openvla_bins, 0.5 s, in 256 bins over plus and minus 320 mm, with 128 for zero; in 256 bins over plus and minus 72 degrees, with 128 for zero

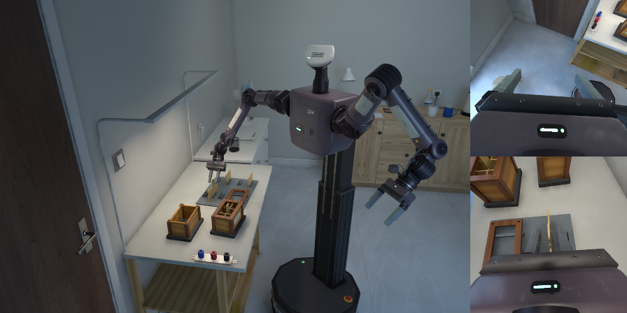R -130 144 2000, -19 91 -37, -95 -9 29, 31. L 490 195 1168, -63 76 16, -16 -32 93, 110. Base. Camera 1055, -4 -91 -41

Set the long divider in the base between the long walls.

128 130 128 128 128 128 0 128 128 128 128 128 128 255 128 128 128
